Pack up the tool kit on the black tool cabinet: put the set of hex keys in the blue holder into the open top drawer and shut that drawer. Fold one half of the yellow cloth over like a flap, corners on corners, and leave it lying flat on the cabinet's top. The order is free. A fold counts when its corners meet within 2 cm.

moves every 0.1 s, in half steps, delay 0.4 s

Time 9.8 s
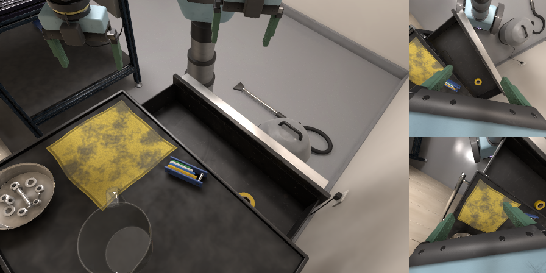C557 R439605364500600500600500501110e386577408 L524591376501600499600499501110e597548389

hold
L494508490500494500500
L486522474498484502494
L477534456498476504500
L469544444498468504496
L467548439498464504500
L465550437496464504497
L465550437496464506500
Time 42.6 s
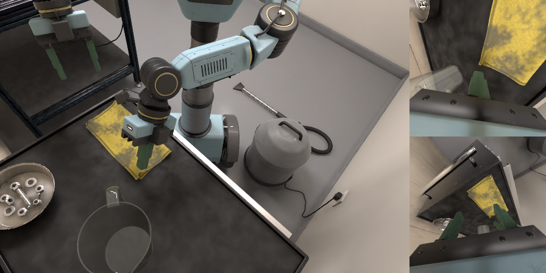C557 R429615367518591463590500543070e371571443 L469637317479584451565550558000e544587383

L542450517510504490500
L544446519512506490538
L544444519512506488500
L544446519512504488522
L540454515510504490500
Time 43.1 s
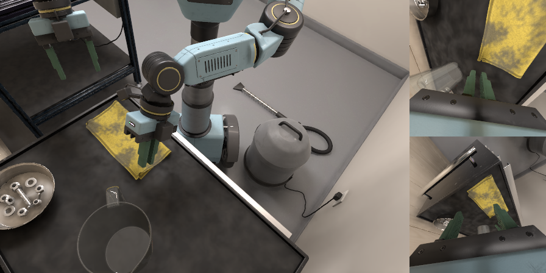C557 R429615367518591463590500543070e371571443 L473632319482587454567545559026e549583381

L532462511508502492500
L516480508
L506494502502500498500
hold
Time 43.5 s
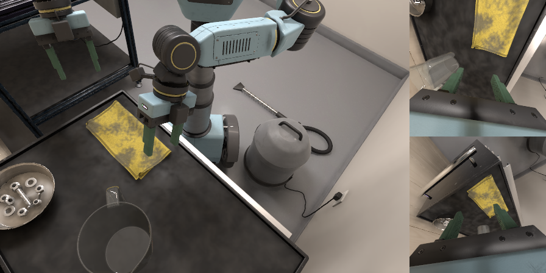C557 R429615367518591463590500543070e371571443 L483620322489592462573534560070e556576380

L500500500
hold
hold
hold
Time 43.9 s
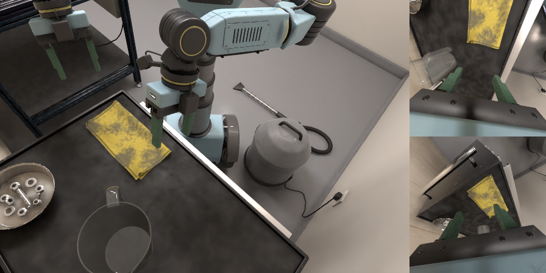C557 R429615367518591463590500543070e371571443 L486617324491593464574530560070e557574379

hold
hold
hold
hold
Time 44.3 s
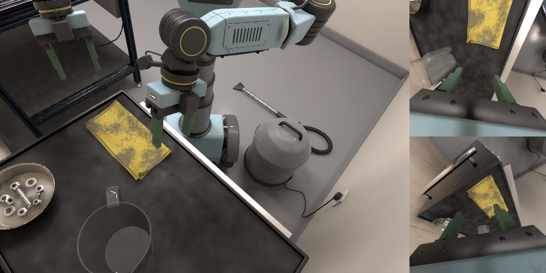C557 R429615367518591463590500543070e371571443 L486617324491593464574530560070e557574379

hold
hold
hold
hold
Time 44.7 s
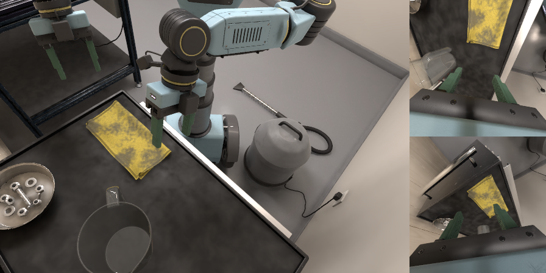C557 R429615367518591463590500543070e371571443 L486617324491593464574530560070e557574379

done
